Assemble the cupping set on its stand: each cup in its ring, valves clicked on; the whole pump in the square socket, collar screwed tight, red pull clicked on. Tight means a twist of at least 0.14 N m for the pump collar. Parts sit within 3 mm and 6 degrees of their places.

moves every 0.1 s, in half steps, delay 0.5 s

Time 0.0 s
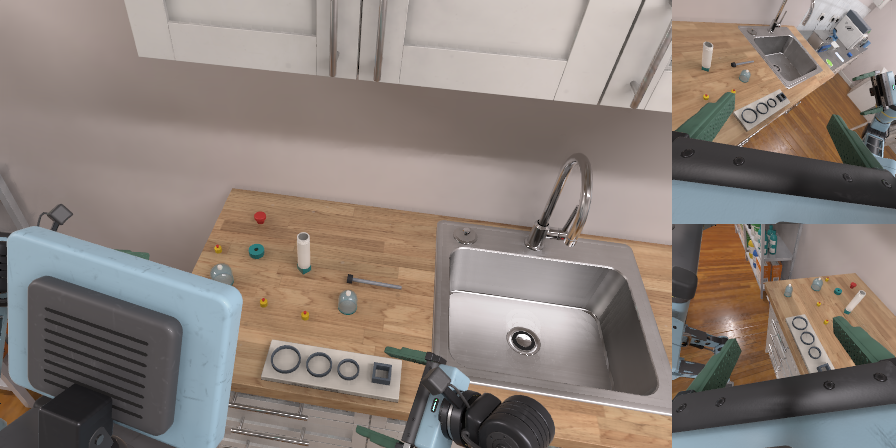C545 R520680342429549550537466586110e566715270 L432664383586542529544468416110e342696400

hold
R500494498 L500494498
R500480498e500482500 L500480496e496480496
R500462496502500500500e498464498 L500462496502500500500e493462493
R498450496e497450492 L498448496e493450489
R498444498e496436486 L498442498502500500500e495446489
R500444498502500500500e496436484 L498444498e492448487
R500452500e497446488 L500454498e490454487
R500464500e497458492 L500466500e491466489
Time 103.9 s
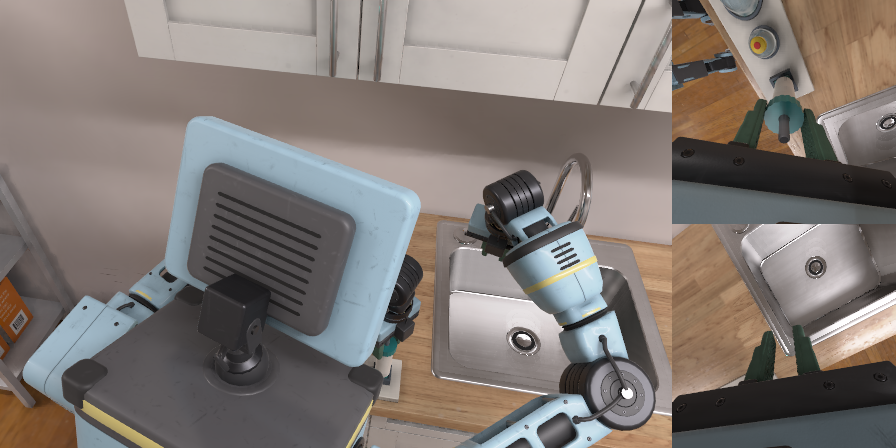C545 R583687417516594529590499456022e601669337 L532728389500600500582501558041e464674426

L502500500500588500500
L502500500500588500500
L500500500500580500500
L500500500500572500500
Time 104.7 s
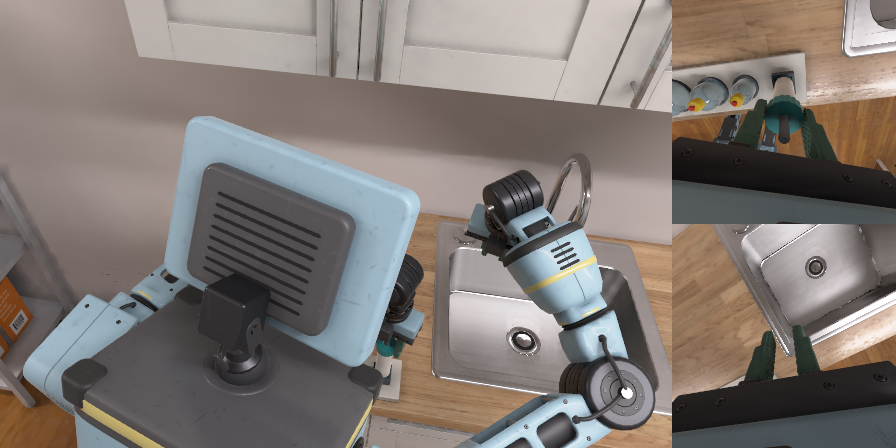C545 R583687417516594529590499456022e601669337 L532728389499600499578500437041e464677426

L500500498500542500500
L500500498500516500490
L502500500500504500490
hold
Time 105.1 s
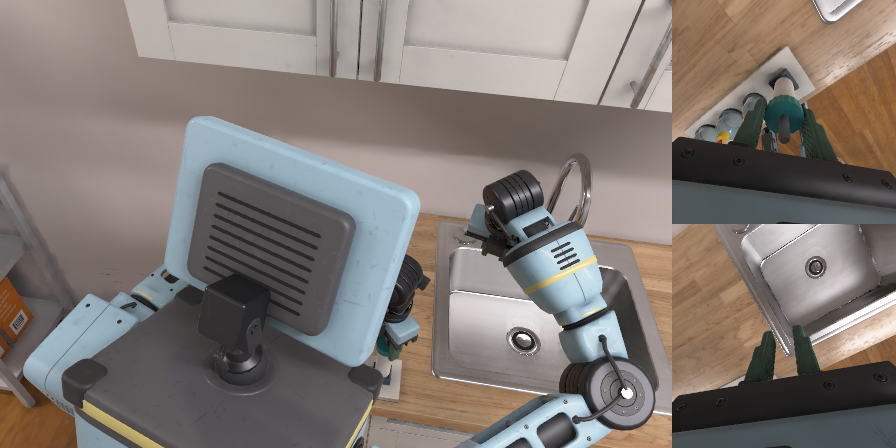C545 R583687417516594529590499456022e601669337 L532728389500600500539500408040e464678426

hold
hold
L500500498500504500514
L500500498500504500513
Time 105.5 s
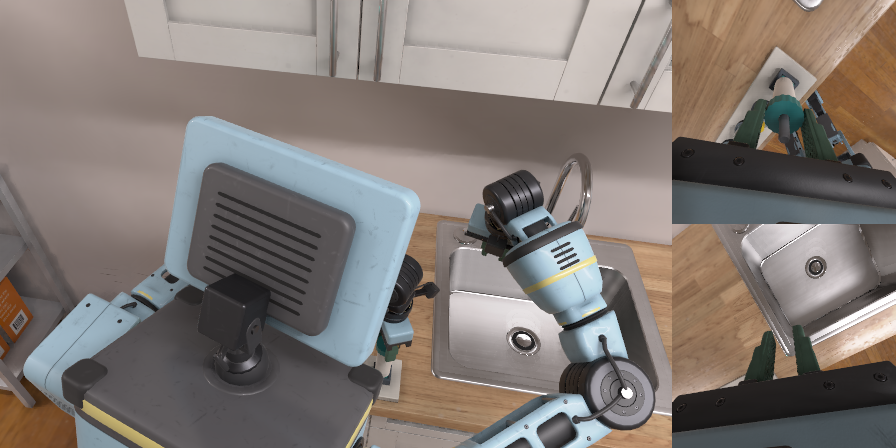C545 R583687417516594529590499456022e601669337 L532728389500600500522500403041e464678426

hold
hold
L500488502
L498466502
L491442511500496498500
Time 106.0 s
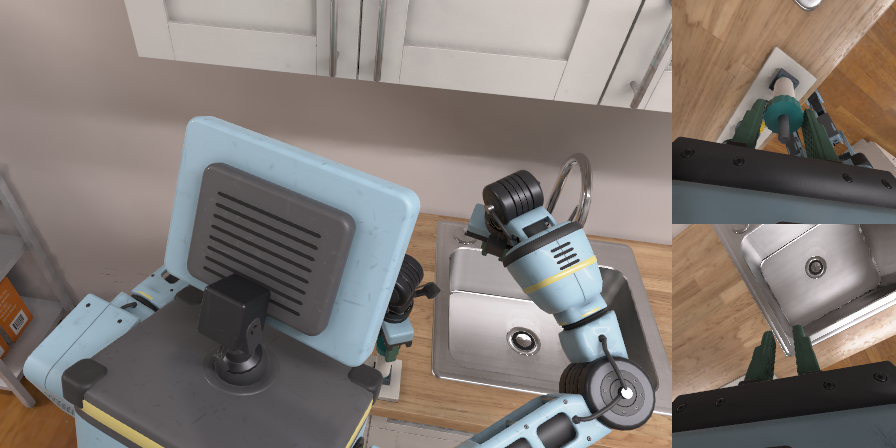C545 R583687417516594529590499456022e601669337 L532728389499600500521500402054e464678426

L483426526502492498500
L469424548502490496505
L457434565501486494500
L448448578501482494500
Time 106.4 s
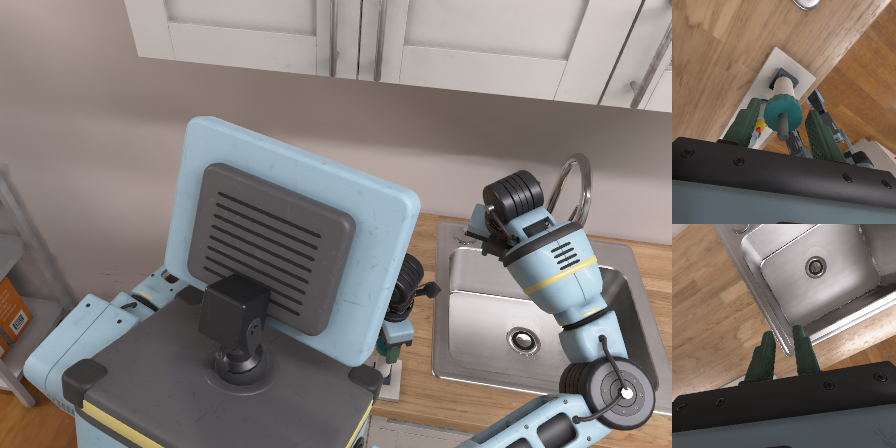C545 R583687417516594529590499456022e601669337 L532726389499600500521500402054e464678426

L445458583502480496497
L443470585502478496500
L443482587503476494500
L444498591503476492500
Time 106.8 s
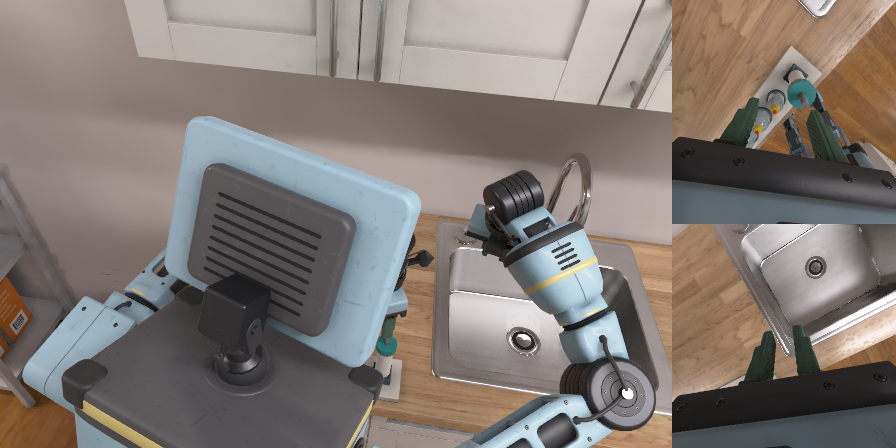C545 R583687417516594529590499456022e601669337 L525710399503600501528500404059e455669431

L442514591505476491500
L444528589505474493500
L445536587505474493500
L445542585505476493500
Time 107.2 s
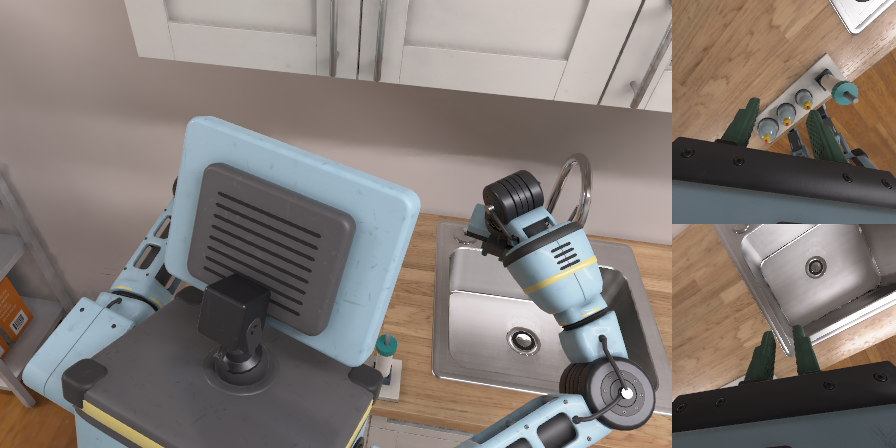C545 R583687417516594529590499456022e601669337 L515703415506600503542500409056e443667436

L445542585506474495500
L445544583506474495500
L445544585507474493500e439522499
L445544585507476493500e443520496
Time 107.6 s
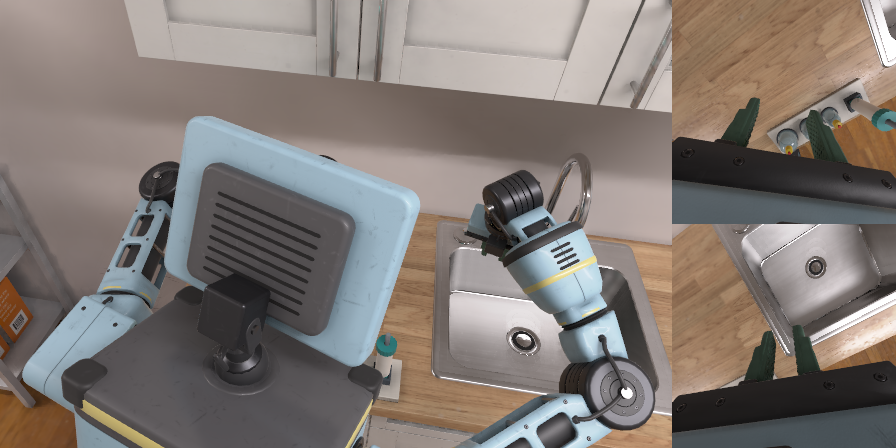C545 R583687417516594529590499456022e601669337 L503707435511599508558500419056e425671441

L445542585507476495500e447520494
L445542585507476495500
L445542585507476495500
L443544583508476497500
